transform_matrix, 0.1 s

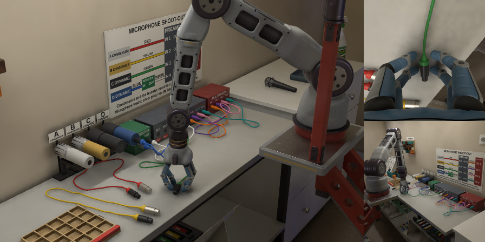R 546 285 15, 0 -1 -100, -91 -41 0, 26, tips 18 -21 147, 18 20 146, -18 20 147, -18 -21 147. Base. Camera -308 1360 866, 56 -72 -41, -79 -62 0
matrix: 0.414 -0.910 -0.002 0.546 -0.910 -0.414 -0.007 0.285 0.006 0.005 -1.000 0.015; gripper: 0.026; thumb: 0.018 -0.021 0.147; index: 0.018 0.020 0.146; middle: -0.018 0.020 0.147; ring: -0.018 -0.021 0.147
base: 0.000 0.000 0.000

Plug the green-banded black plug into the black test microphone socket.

gripper: 0.017; thumb: 0.018 -0.015 0.147; index: 0.018 0.015 0.146; middle: -0.018 0.015 0.147; ring: -0.018 -0.016 0.147
